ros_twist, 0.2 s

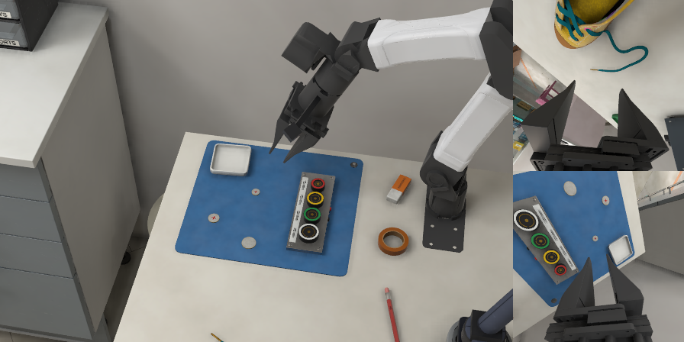R 357 -284 101, 47 13 -88, 88 -16 45, 27. L 342 294 108, 35 -1 -94, -59 77 -23, 75. Camera 187 709 1195, 14 -65 -75, -98 -19 -2

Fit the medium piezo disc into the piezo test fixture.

right_twist: {linear: {x: 0.085, y: 0.053, z: -0.012}, angular: {x: -0.64, y: -0.14, z: 1.22}}
right_gripper: {position: 0.027}
left_twist: {linear: {x: 0.000, y: 0.000, z: 0.000}, angular: {x: 0.00, y: 0.00, z: 0.00}}
left_gripper: {position: 0.075}
